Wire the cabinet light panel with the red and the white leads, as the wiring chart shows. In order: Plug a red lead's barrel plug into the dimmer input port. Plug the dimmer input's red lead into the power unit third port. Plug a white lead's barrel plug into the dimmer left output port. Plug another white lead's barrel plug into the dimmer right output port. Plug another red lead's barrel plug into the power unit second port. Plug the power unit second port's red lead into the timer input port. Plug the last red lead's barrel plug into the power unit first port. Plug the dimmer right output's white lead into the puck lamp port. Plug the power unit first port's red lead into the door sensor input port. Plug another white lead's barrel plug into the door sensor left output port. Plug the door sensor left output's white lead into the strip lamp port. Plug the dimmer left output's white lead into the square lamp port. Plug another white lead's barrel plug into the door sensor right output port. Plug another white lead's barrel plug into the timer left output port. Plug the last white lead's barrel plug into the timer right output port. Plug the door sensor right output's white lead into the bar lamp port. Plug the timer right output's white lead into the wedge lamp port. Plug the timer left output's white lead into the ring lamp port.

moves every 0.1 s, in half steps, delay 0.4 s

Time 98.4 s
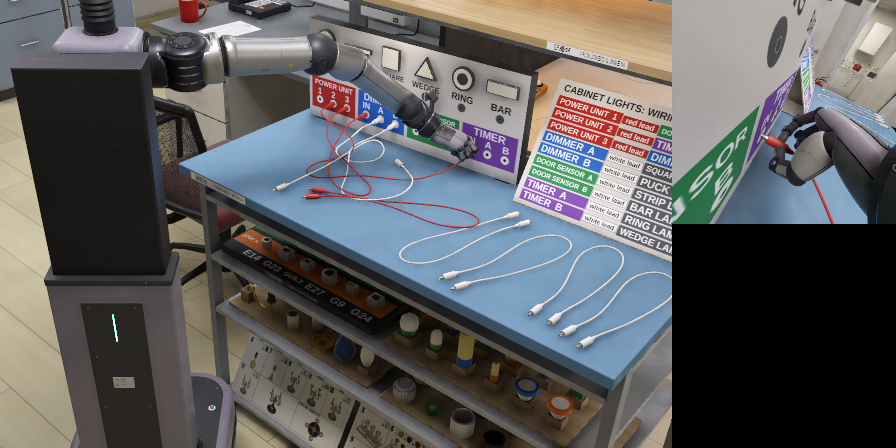C531 R580719695544585528572485432001t513529591i517547593m506538552r492537547e488645667

Rt505520487i505481485
Rt505522486i505479483
R498496504503498497500
R498494507506498495500
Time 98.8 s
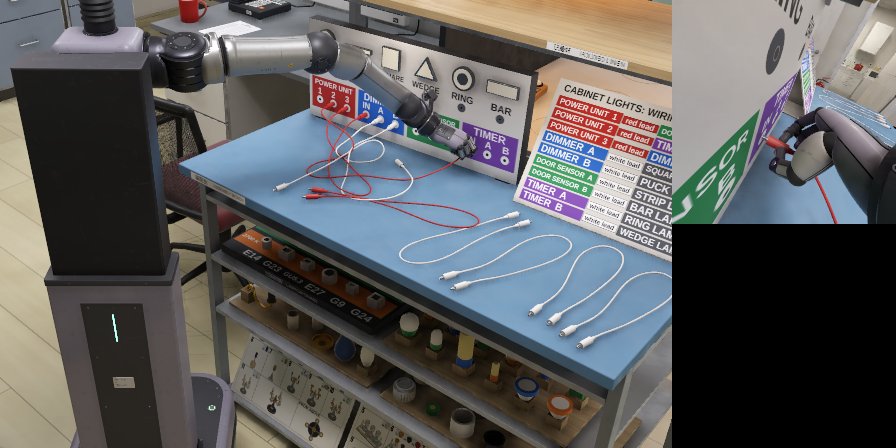C531 R580719695544585529572485433002t513529591i515547593m506538553r492536547e489644666

R501494510510496493500
R502494514512496492500
R504494516510496493500
R504496519506496495500
R505494523
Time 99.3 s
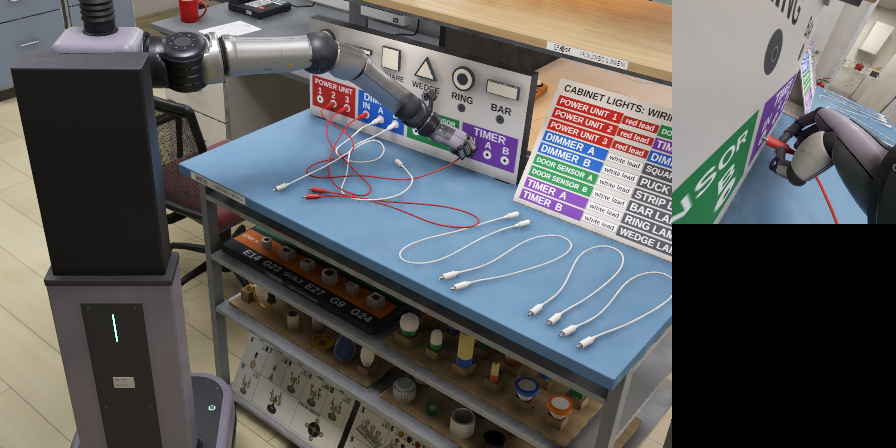C531 R580719695545584531573485433001t512529591i515547593m506538553r492536547e489644666

R505494526
R505496526
R505496526
R501496521
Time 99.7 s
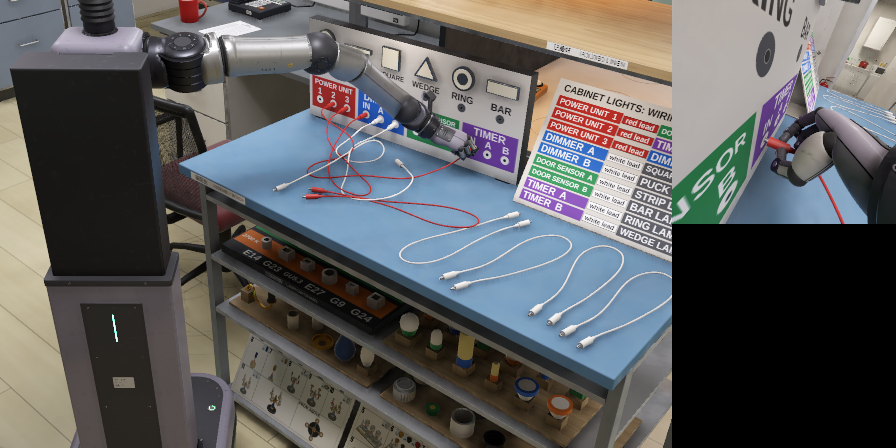C531 R581718696548580535573486433001t511529590i515548593m506538553r492536547e489644666

R498496515
R495496510
R493496507
R491496502
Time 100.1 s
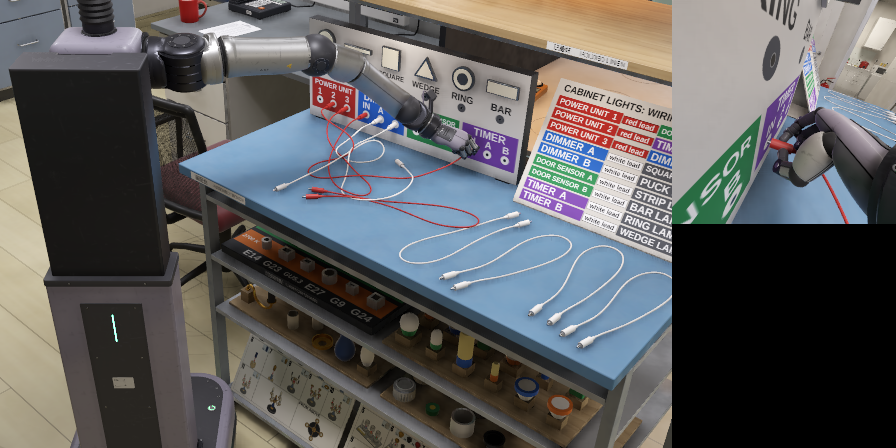C531 R581718697548580536573486433000t508530590i515548593m506538553r492536547e488646668

hold
hold
R494496505
hold
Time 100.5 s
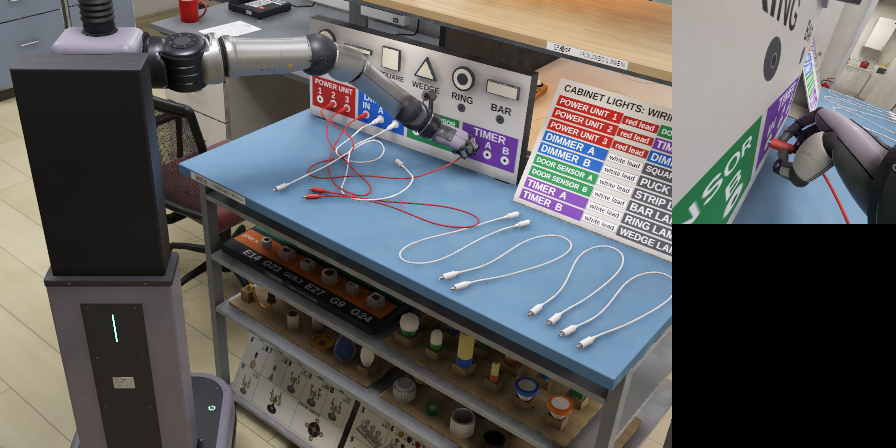C531 R581718697548580536573486434000t509530590i515548593m506538553r492536547e488645667

R494496505
hold
hold
R494496505501500499500
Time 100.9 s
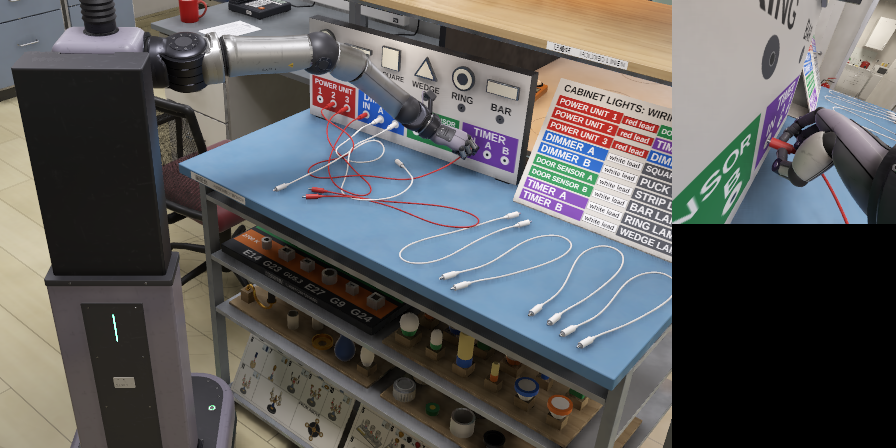C531 R581718697548580536574486434000t510530590i515548593m506538553r492536547e489644666

R495494507501504499500
R495494510503504497500
R498494513504498496500
R499494517506494495500
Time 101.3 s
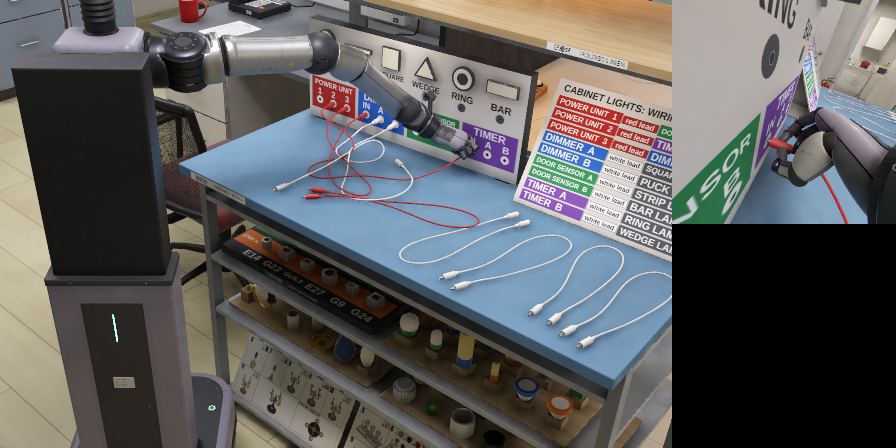C531 R581718697548580536574486434000t510530590i515548593m506538553r492536547e489644666

R502494520
R503494524
R505494528
R503494530
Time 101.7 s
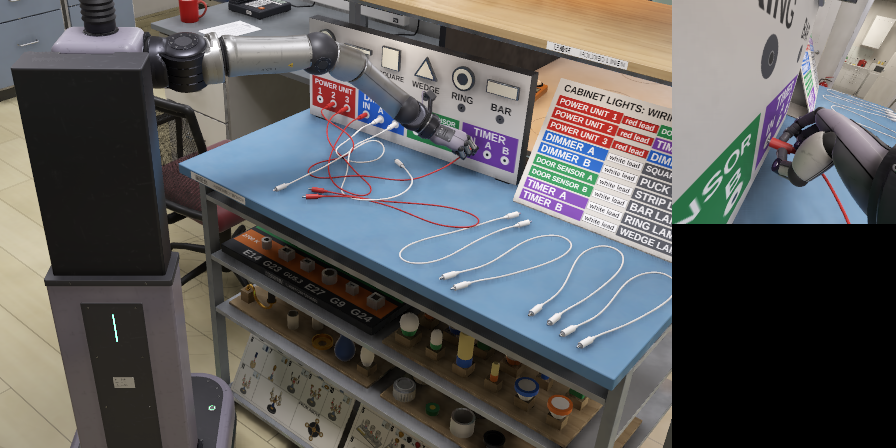C531 R581718697549579536572486432000t510530590i515548593m506538553r492536547e488644667

R503496527
R498500504500500500500
hold
hold
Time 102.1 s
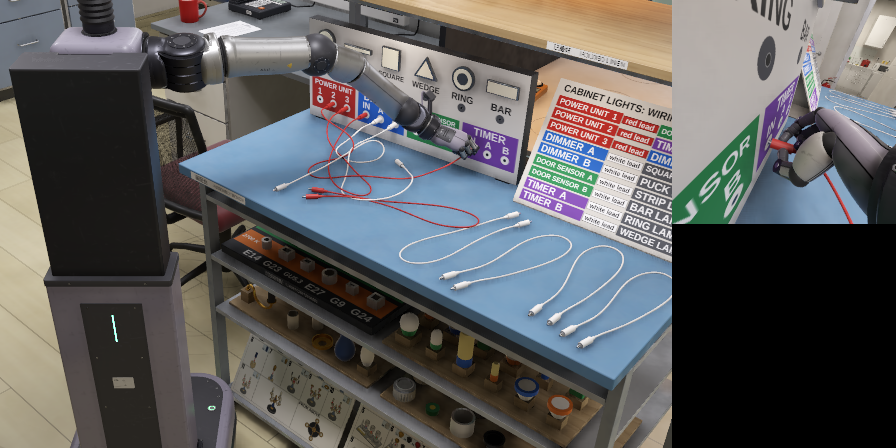C531 R581718697550578538573486433000t509530590i515548593m506538553r492536547e488646668

hold
hold
hold
R497500503
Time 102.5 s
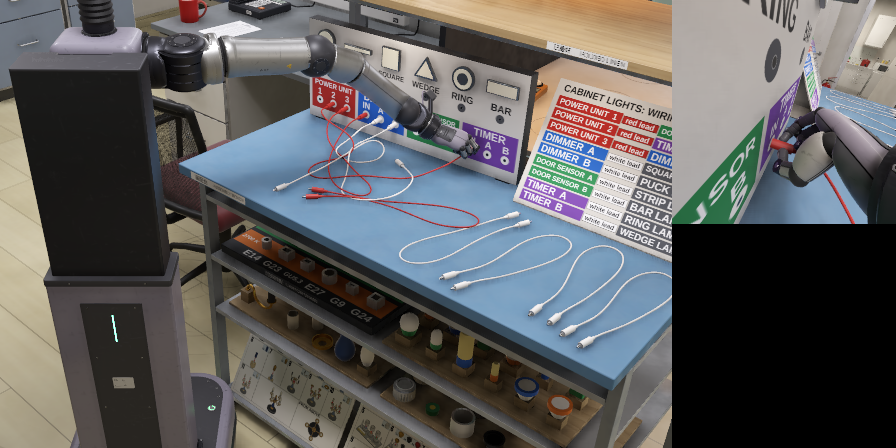C531 R582718698550578538573486433000t509530590i515548593m506538553r492536547e488646668

R494500500
hold
hold
hold
hold
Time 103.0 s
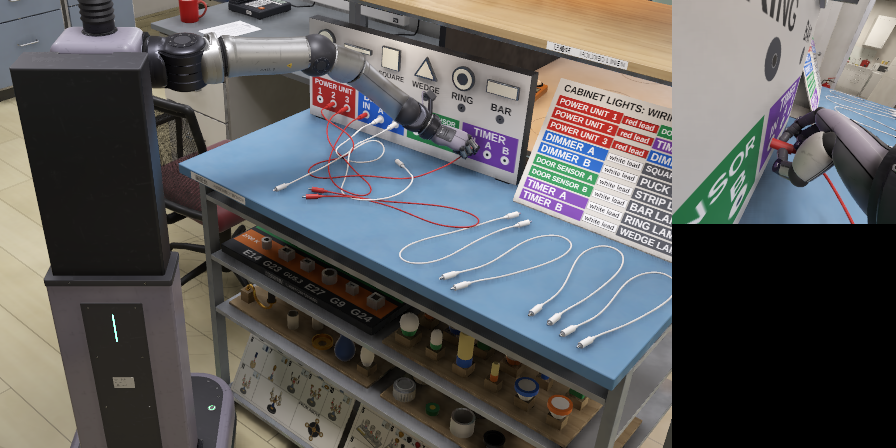C531 R582718698550578538573486433000t509530590i515548593m506538553r492536547e488646668

Rt505517490i504482488
Rt502506497i501493496
R497498500t500499500i500501500
Rt500498500i500502500
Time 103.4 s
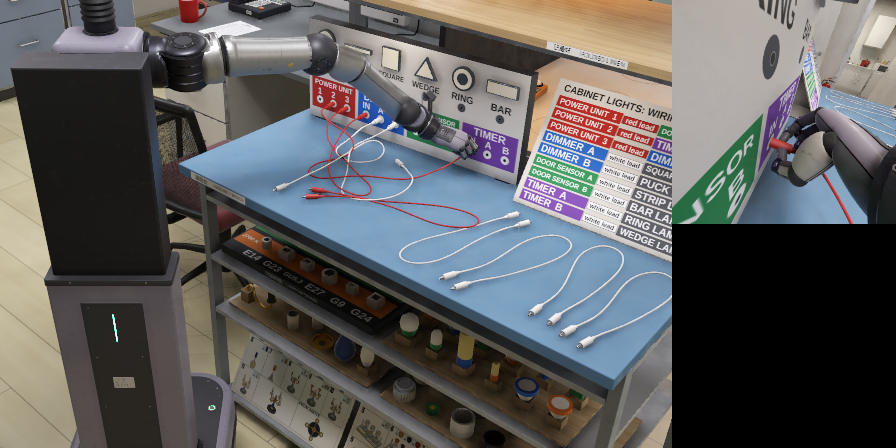C531 R582718698550578538573486433000t510530590i515548593m506538553r492536547e488645667

Rt500497500i500503500
Rt500496501i500504500
Rt502491501i499509499m500499504r500499504
Rt503493501m500498506r500498505
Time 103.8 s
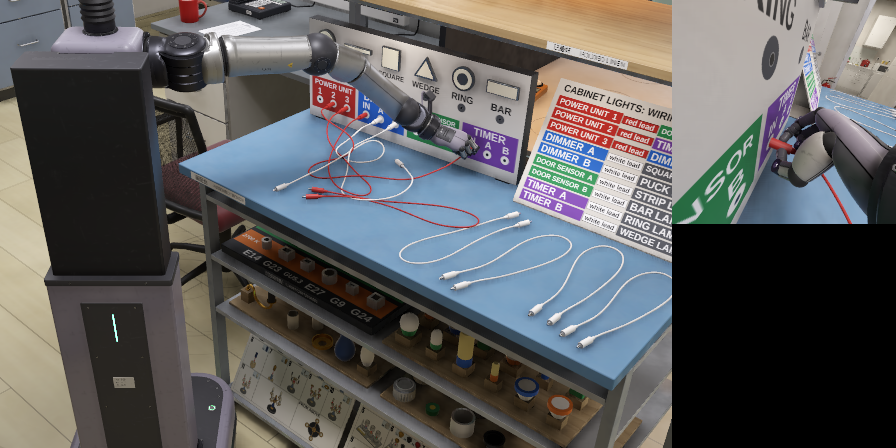C531 R581718698550578538573486433003t510528590i515549593m506538553r492536547e488645667

Rt503497500i499504499m500499507r500498506
Rt503501499m500500505r500499505
R496494498m500500504
R488486492r500500502e506478486
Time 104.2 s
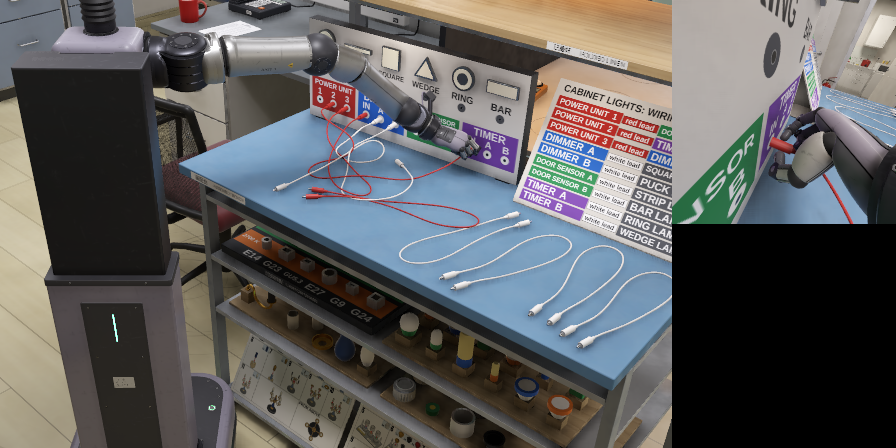C531 R582719698550578538573486433011t511522591i515555592m506537554r492535549e488645667

R478478485r500500502
R464472479500498500500r500500501e505438473
R450472473500492500500e501424483
R440470468499488499500e490412498
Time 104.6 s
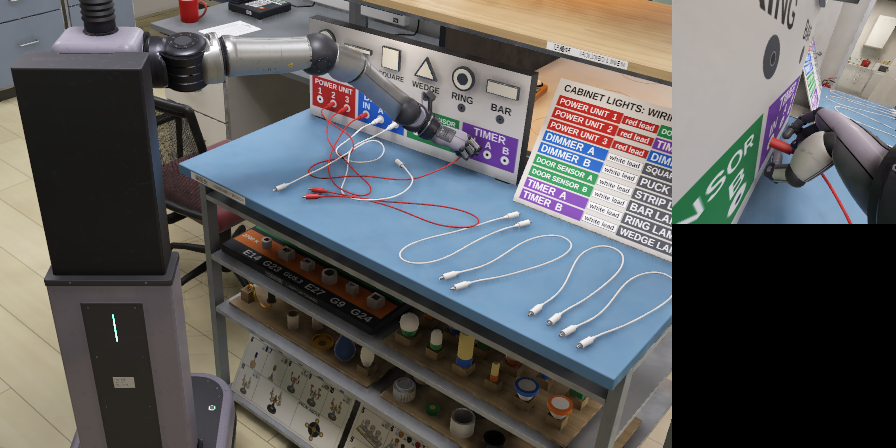C531 R581718698550578538573486433013t514522590i514557592m506536561r492534554e488645667

R434470458497480497500e486410494
R423474452496464493500e485416487
R413480450495448488500e485428484
R407486452495436483500e488448490
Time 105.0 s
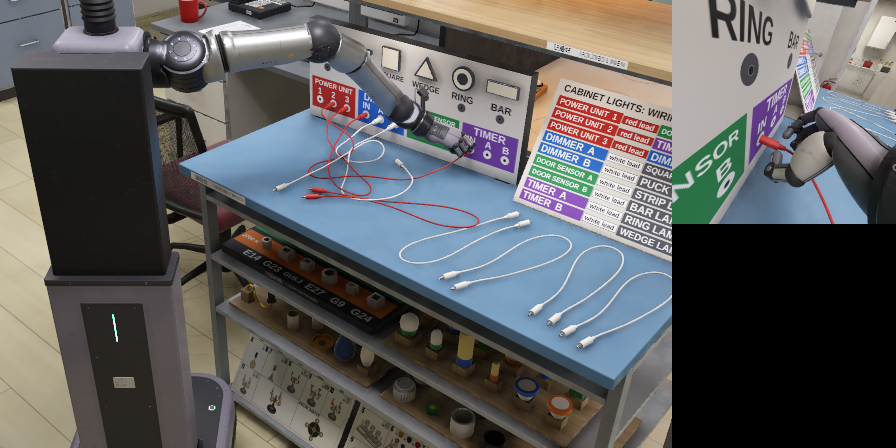C531 R576715695549578540575486435012t514522590i514557592m506536562r492534556e489637664

R404492461498430480500e488470505
R405496468501428480500e494492511
R405500471504426483500e501508504
R405502471503426486500
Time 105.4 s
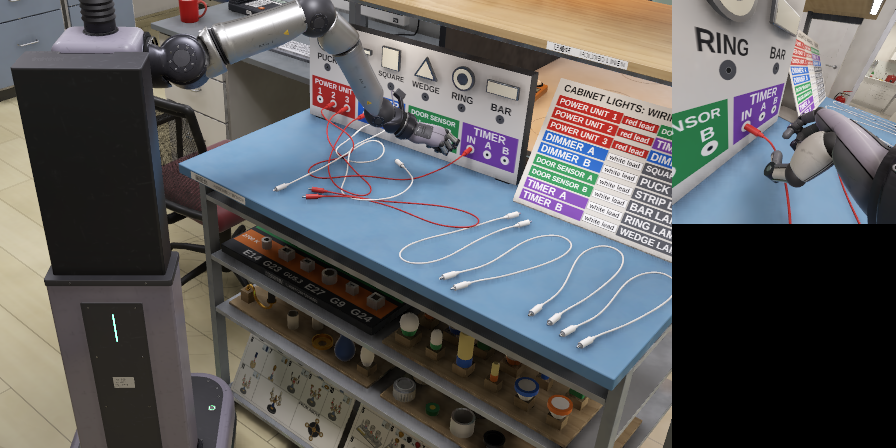C531 R564711688544577547586480453012t514522590i514557592m506536562r492534556e487622662

R405504468503426492500
R405506468500426494500
R408506468499424499500
R409508469494424503500
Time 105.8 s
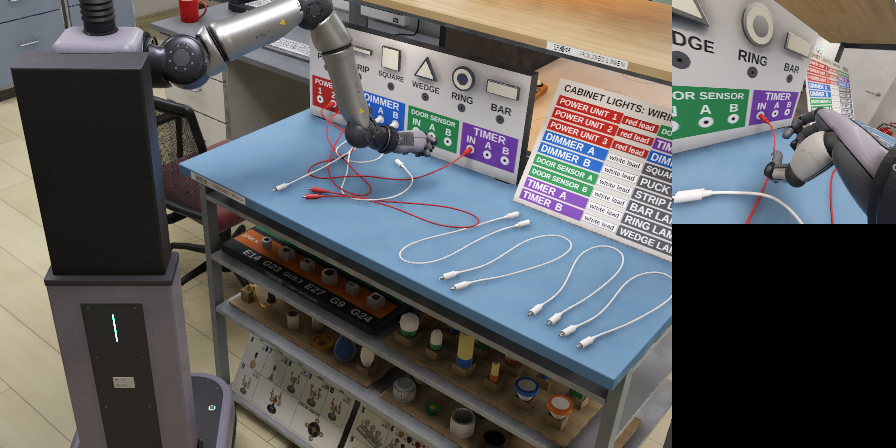C531 R548710683531572562594469489012t514522590i514557592m506536562r492534556e485619663

R412510472487426507500
R415510472481428509500
R416512474476430509500
R419512474470430509500
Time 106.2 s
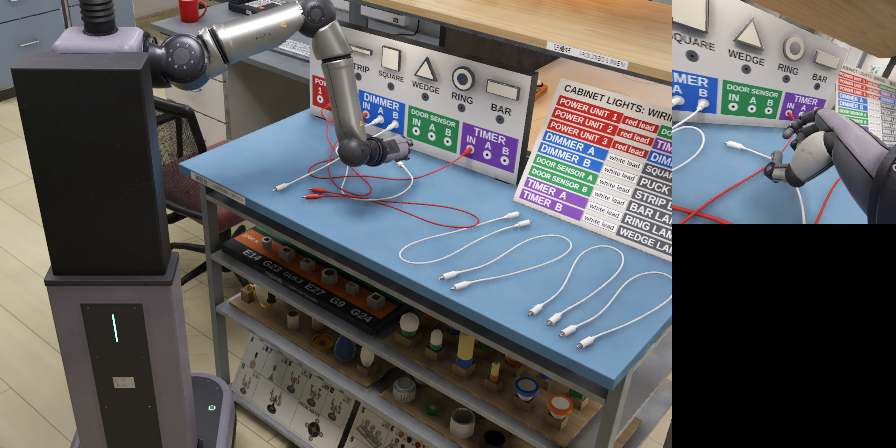C531 R532711677505572569590466528012t514522590i514557592m506536562r492534556e487622662

R420514476466432504500
R423516476463434501500
R426518476465436500500e487492531
R432520476470440497500
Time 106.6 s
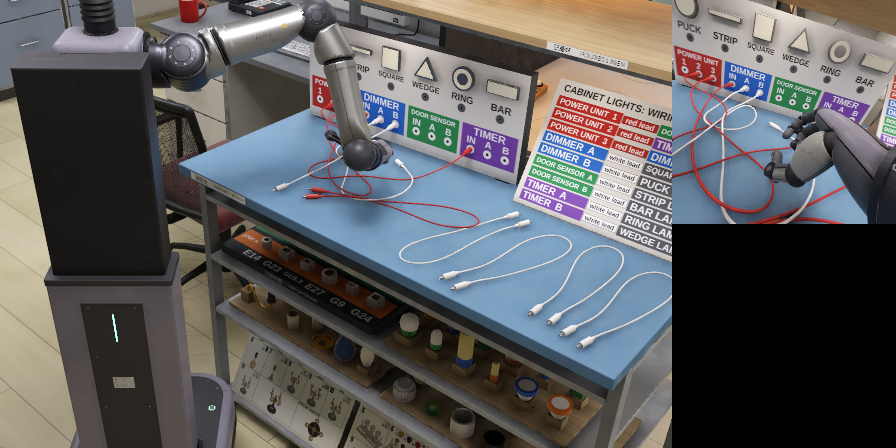C531 R517713672476578557573476564012t514522590i514557592m506536562r492534556e487625663

R439520475478446496500
R449520474483458496500
R459520476489470497500
R468516480
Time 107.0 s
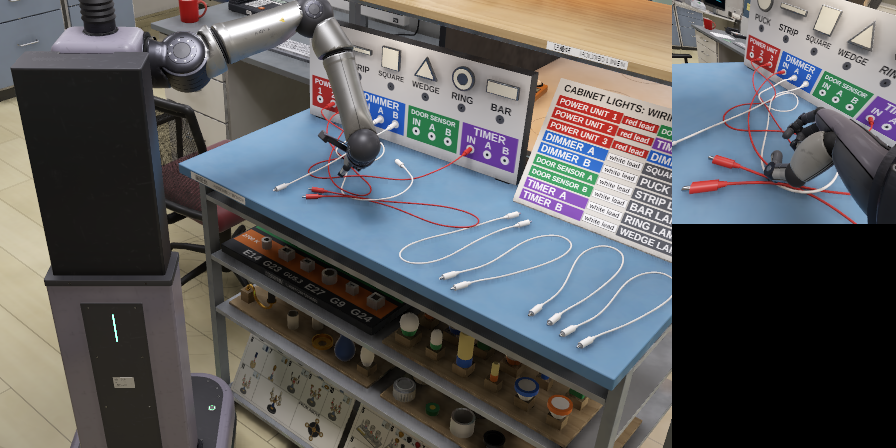C531 R504716667458586528544492589012t514522590i514557592m506536562r492534556e486624668

R478512485499492499500
R486506491
R493502495
hold
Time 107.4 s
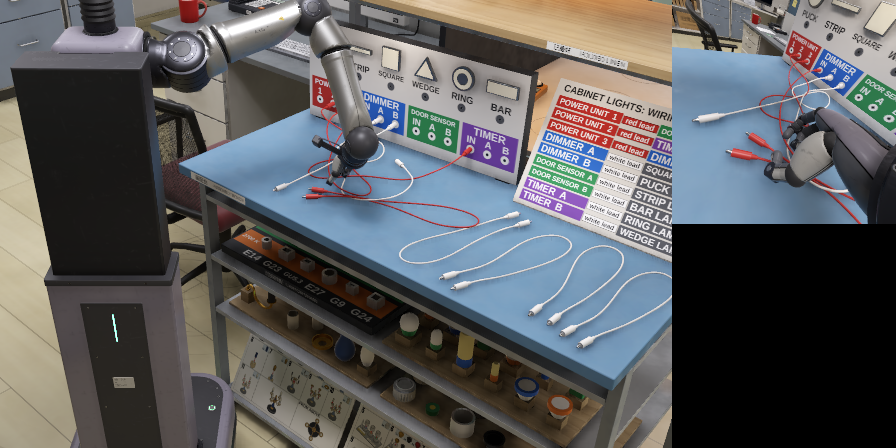C531 R496720663456589510523500597012t514522590i514557592m506536562r492534556e485624671

hold
hold
R486508502500498500500
R474520505500496500500
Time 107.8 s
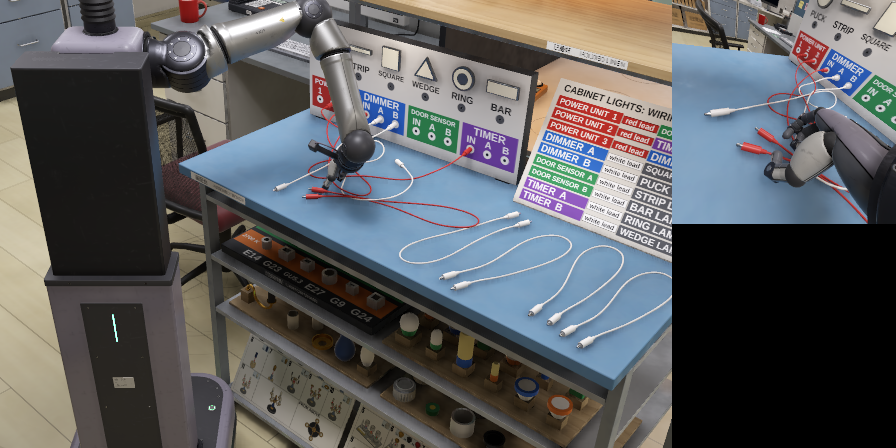C531 R494721661456589509520500598012t514522590i514557592m506536562r492534556e485625670

R463534507500494500500
R461542508500492500500
R469546507
R477542505
R487532501
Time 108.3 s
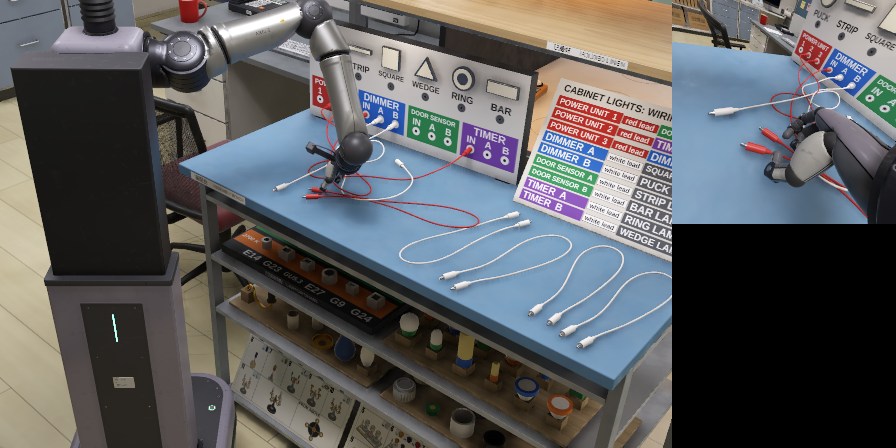C531 R492723661455589509519500598012t514522590i514557592m506536562r492534556e485626670

R493520501t500504501i500496500
Ri500496500
R496512501
Rt500503500i500497501
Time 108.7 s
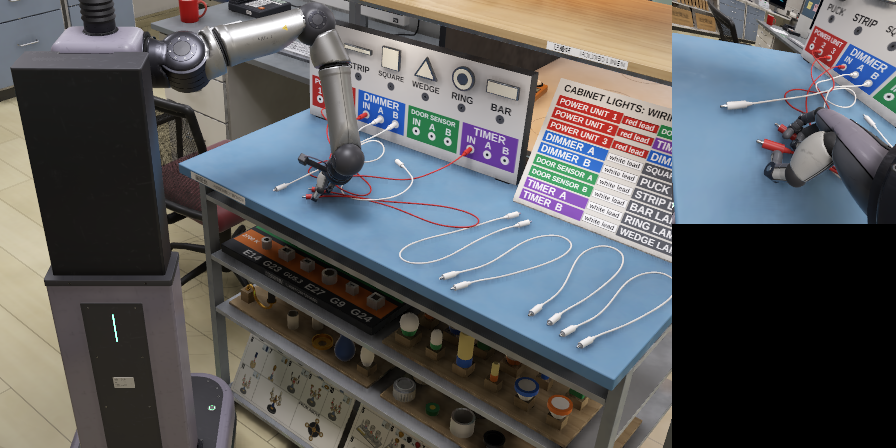C531 R487730662455589508516500599012t514522590i514557592m506536562r492534556e487629668

Ri500497502
Ri500498502
Rt500501498i500498499
Rt501511494i502489493m500500498r500500498
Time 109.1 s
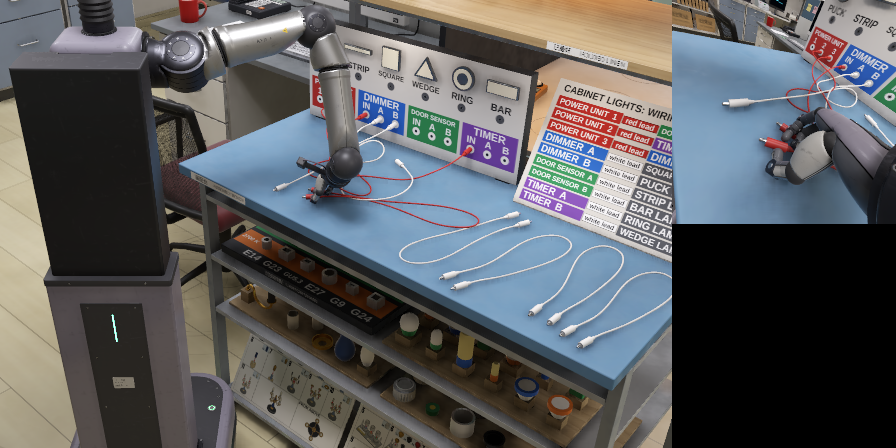C531 R487731662456589509516498599006t514525591i515551590m506536562r492534556e487630667

Rt503519489i504482488m500500497
Rt503521487i504482487r500500497
R499498501i504482488m500500497
R498492507m500500497r500500498
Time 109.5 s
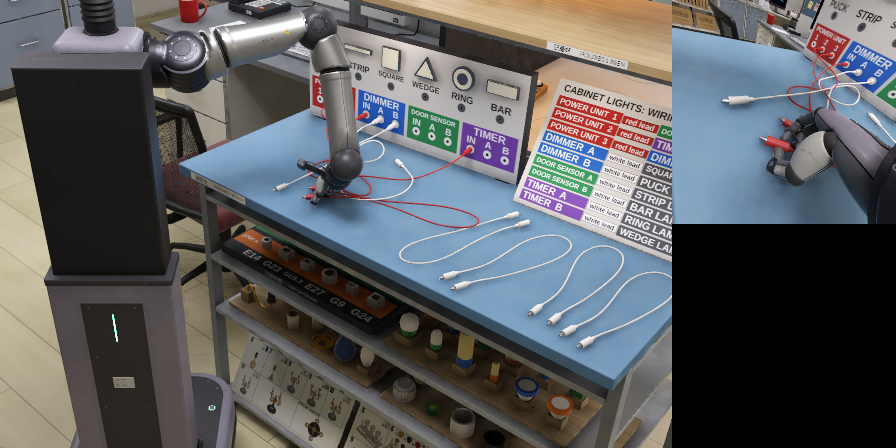C531 R487732662455589508516500599004t514527590i515549591m506536562r492534556e488631666

R498482515t503520488r500500498
R496468531m500500497r500500498
R492458548500502500500
R487452572503514500500m500500497r500500498e472448534
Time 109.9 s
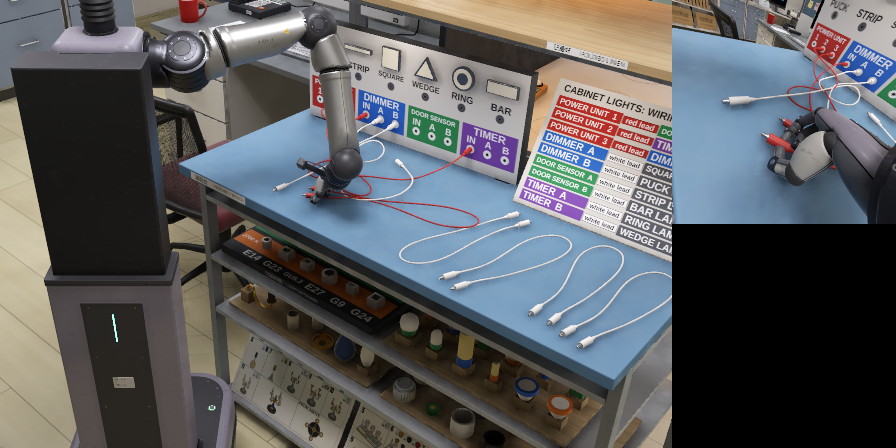C531 R487732662455589507516500599000t515529589i516547590m506536558r492534553e487630667

R484450591508530500500
R480452614517546501500
R477456625524558502500m500501499r500501498
R475462635530564500500
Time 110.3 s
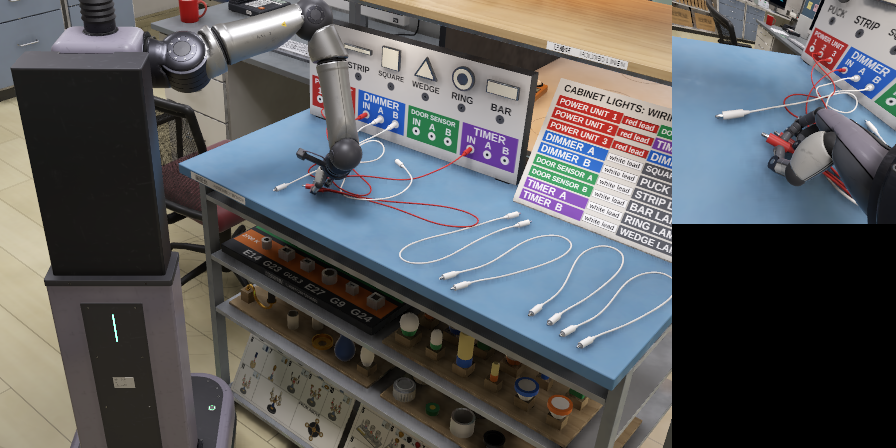C531 R486727667455589508517500599000t515529590i516547591m506536555r492534551e485627670

R473470636533566497500
R473476636533566491500
R472480635529566490500m500501500r500501499
R470484636525568488500e527536473
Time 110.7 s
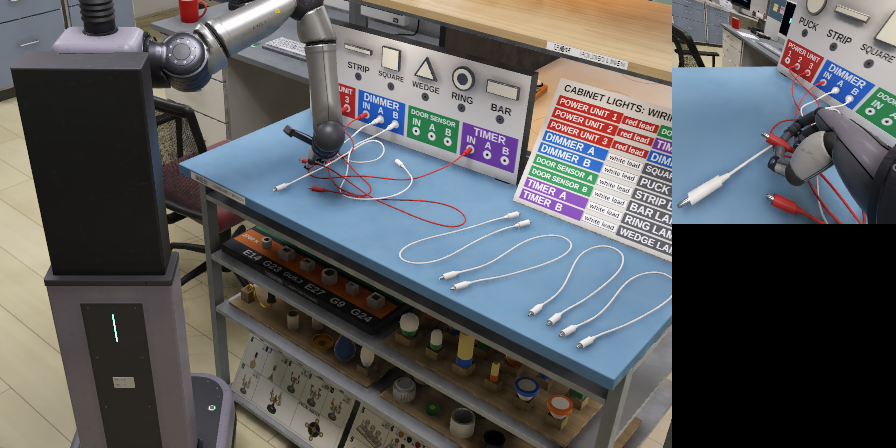C531 R483720686459587527541491591000t515529590i516547591m506537553r492534548e480617674

R471488633519568488500
R474492619513562491500
R479494601506556495500e535598479
R486494589502550496500e515584511
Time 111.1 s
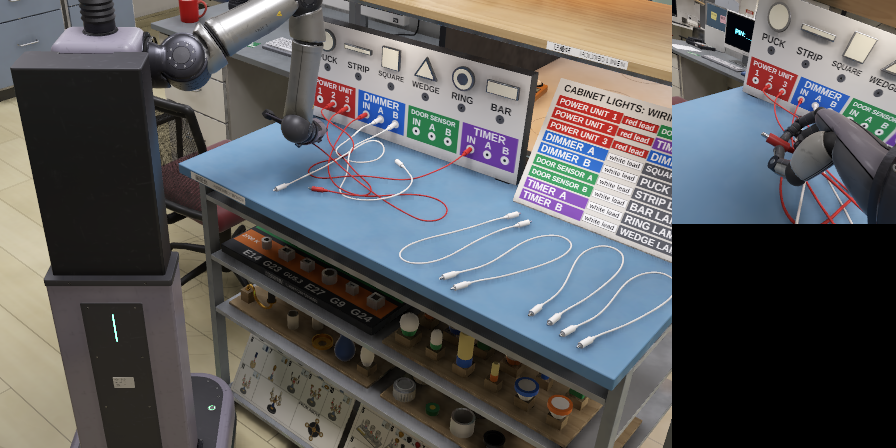C531 R480716710478581554570474566001t515529590i516547591m506538553r492535547e480614672

R492494592499554499500e480550570
R489494606496560501500
R480498617494566505500
R473502618492570512500
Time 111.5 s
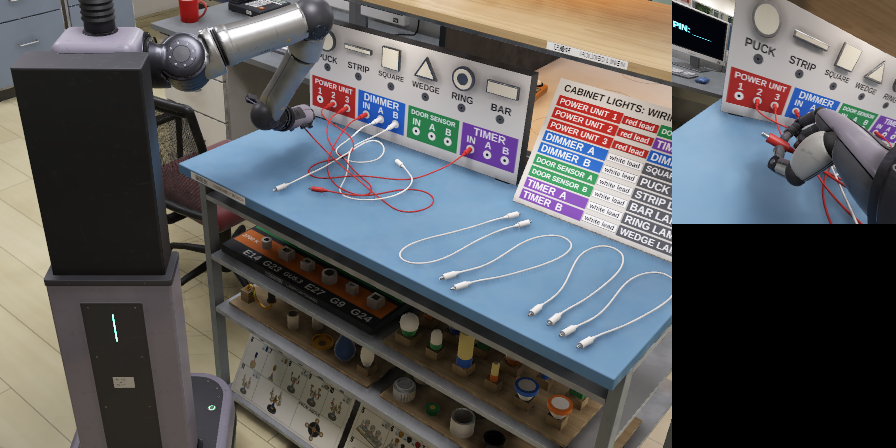C531 R477715730503577564587467537001t515529590i516547591m506538553r492536547e486626668

R476504609492572518500
R482504601491572522500
R489506589493570525500
R495506580495570527500
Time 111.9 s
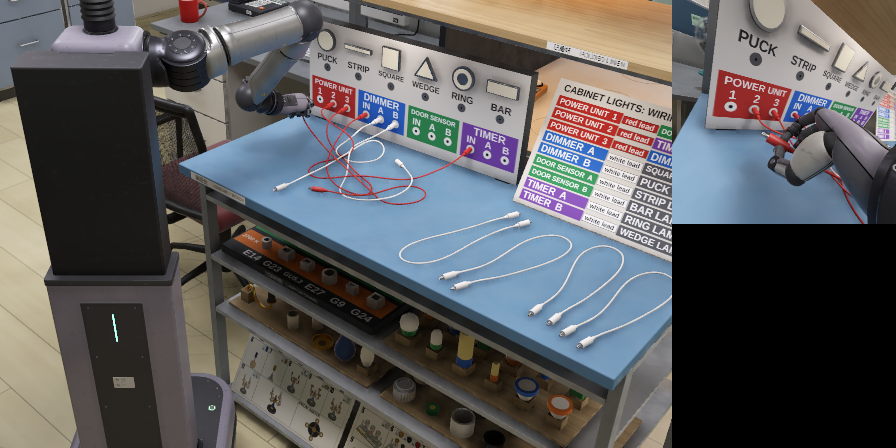C531 R477714747524579557594467507001t515529590i516547590m506538553r492536547e480632683

R503508562498566524500
R511510544498560518500
R519510518500546511500
R527510494500530506500
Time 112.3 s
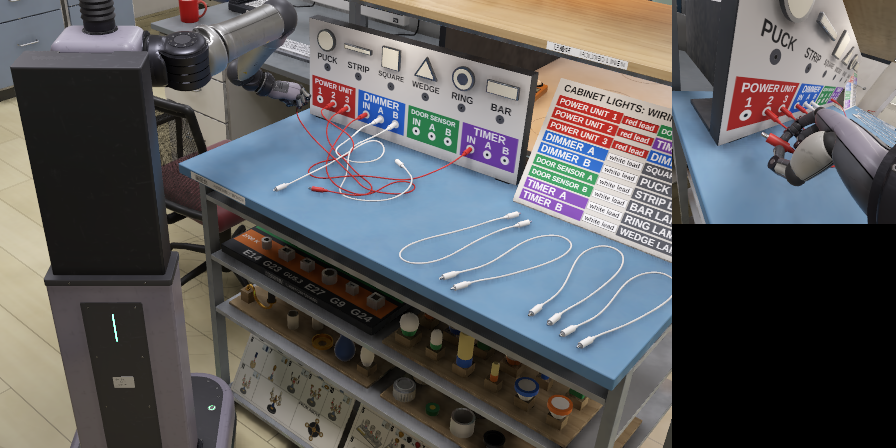C531 R475716763534584541593477470001t515529590i516547590m506538553r492536547e465636700

R528508480501516501500
R522504477
R512502484
R505498490
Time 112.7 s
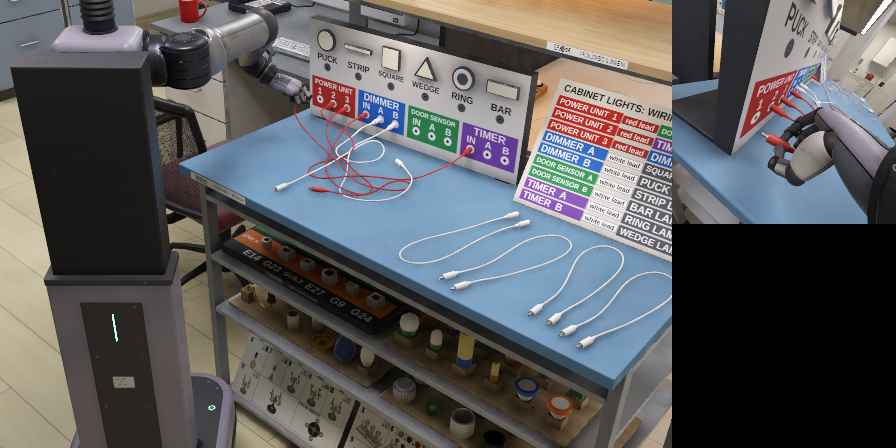C531 R477718770537588529580485442001t515529590i516547590m506538553r492536547e454644707

hold
R500498497
hold
hold
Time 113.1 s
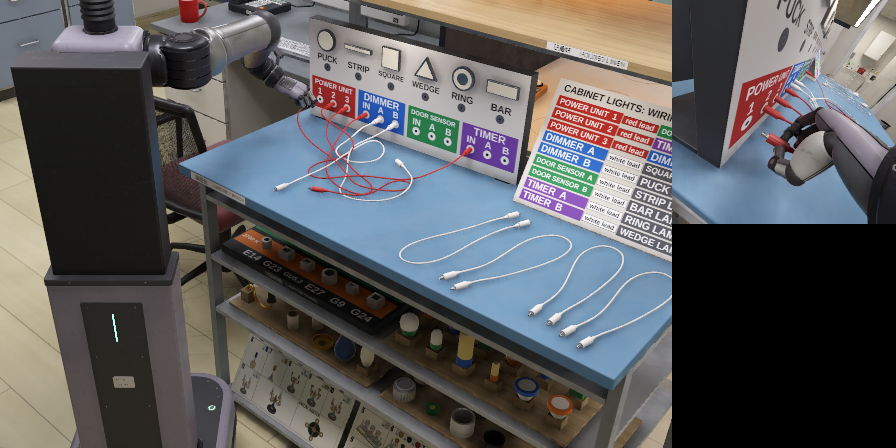C531 R481719767538588527577486438001t515529590i516547591m506538553r492536547e455645706

hold
hold
R499498496
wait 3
R507500510504506496500
R515504522507512493500
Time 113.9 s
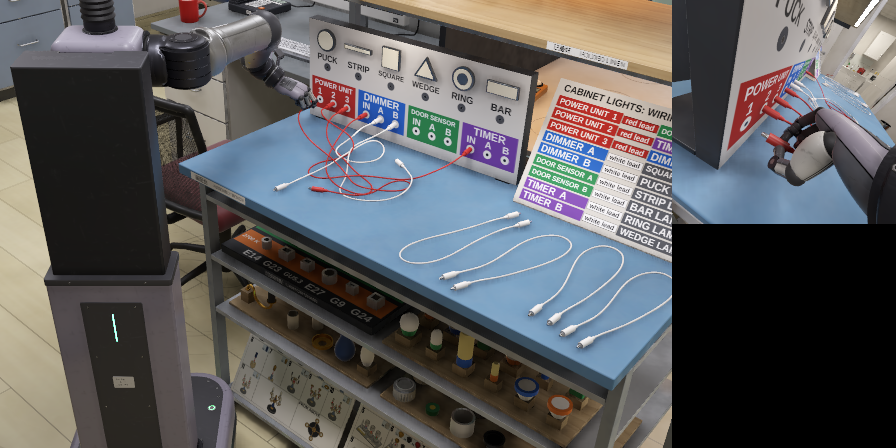C531 R481719766538588527577486438001t515529590i516547591m506538553r492536547e456645706

R517506525507512493500
R515504522
R511500515504504496500
R507496510504500496500
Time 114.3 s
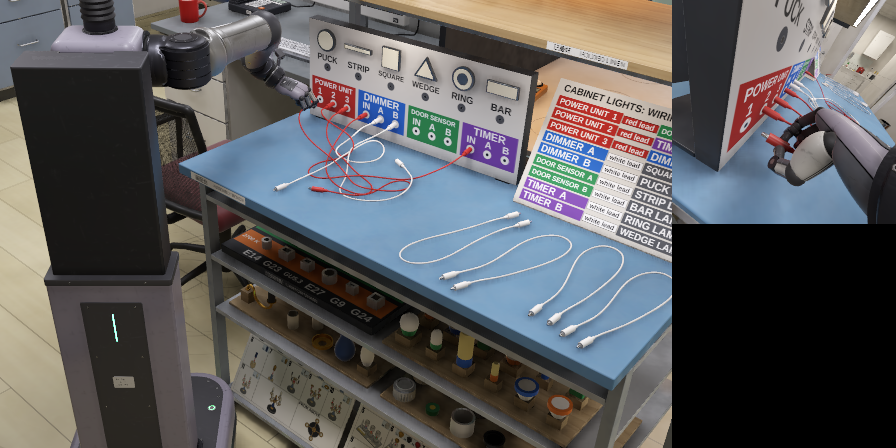C531 R482719767539588528576486437001t515529590i516547591m506538553r492536547e456645706

R504494507504498496500
R501490504504498496500
R500490503504498496500
hold
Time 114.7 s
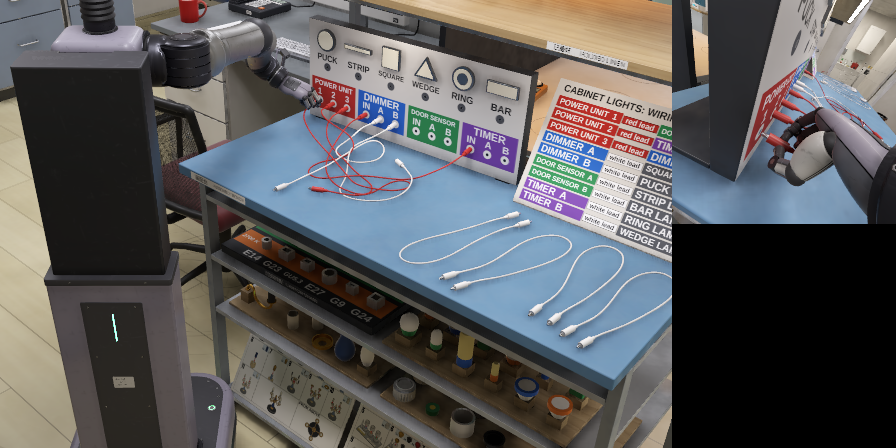C531 R485720771543586528573486433001t515529590i516547591m506538553r492536547e451650708

hold
hold
hold
R500496503503500497500
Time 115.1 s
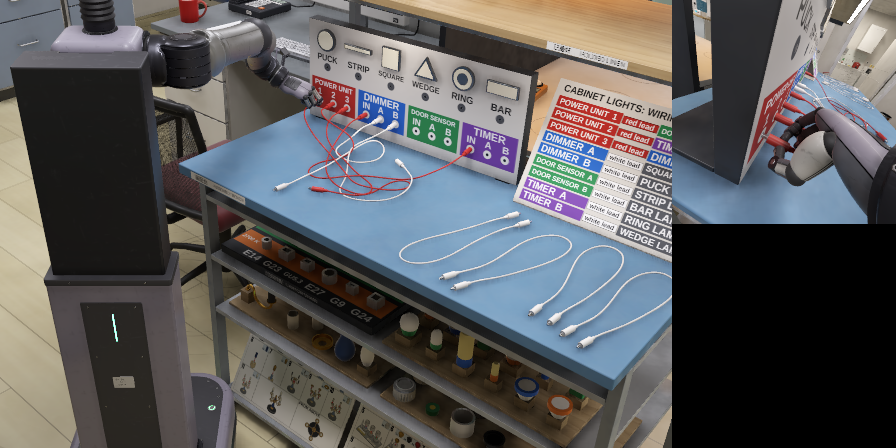C531 R485719771544584530573486433001t514529590i516547591m506538553r492536547e450651709

R500496506506498495500
R502496509509496492500
R505496512512496492500
R505496514509496495500
R508494517
R508494520503498497500t504521487i505480486
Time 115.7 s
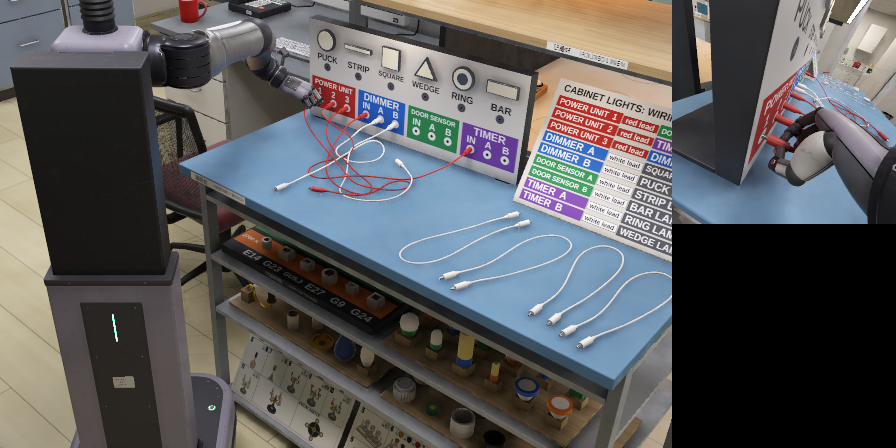C531 R485719772545583532573486433001t514529590i516547591m506538553r492536547e450650709

R508496520
R508496520
hold
R501498507
